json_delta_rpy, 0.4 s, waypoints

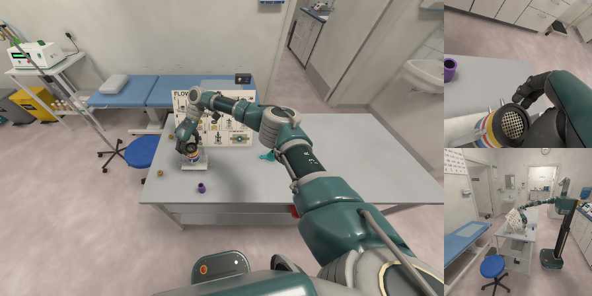R 564 53 995, 0 0 -100, -64 77 0, 60, tips 15 9 124, 24 84 125, 6 83 125, -10 42 57, -22 41 52. Base. Head -10 52. Camera 130 -15 1515, 61 -11 -79, -17 -98 0

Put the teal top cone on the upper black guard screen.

{"arm": {"position": {"x": -0.2, "y": -0.3, "z": 19.1}, "grip": 0.72, "thumb": {"thumb_x": 0.0, "thumb_y": -3.7, "thumb_z": 0.0}, "index": {"index_x": 0.0, "index_y": 5.7, "index_z": 0.0}, "middle": {"middle_x": 0.0, "middle_y": 6.4, "middle_z": 0.0}, "ring": {"ring_x": 0.0, "ring_y": -1.9, "ring_z": 6.1}, "little": {"little_x": 1.1, "little_y": -1.9, "little_z": 5.3}}, "base": {"forward": 0.0, "left": 0.1, "turn_left": 0.0}}
